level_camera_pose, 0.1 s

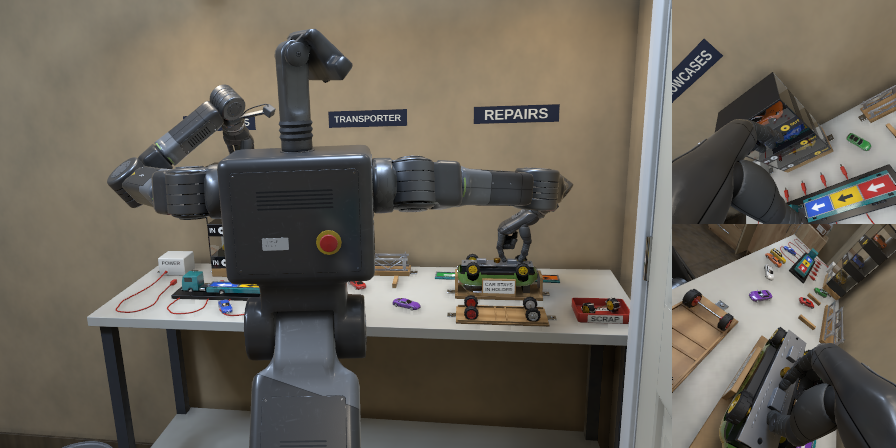R 456 566 1667, -1 100 0, -98 -1 19, 15, tips 15 25 124, 15 68 125, 6 43 72, -10 41 65, -21 39 59. L -258 304 1730, 0 100 0, -5 0 -100, 96, tips 15 12 123, 21 -106 124, 4 -106 125, -13 -107 122, -28 -104 102. Base. Camera 669, -1 26 97, 100 5 0
R614641667499600500402499519015t500500500i500500500m500500500r500500500l500500500 L436576683500600500495500400096t500500500i500500500m500500500r500500500l500500500 B500500500

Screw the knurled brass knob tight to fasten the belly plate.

R614639667499600500402499519016m500501502r500499501
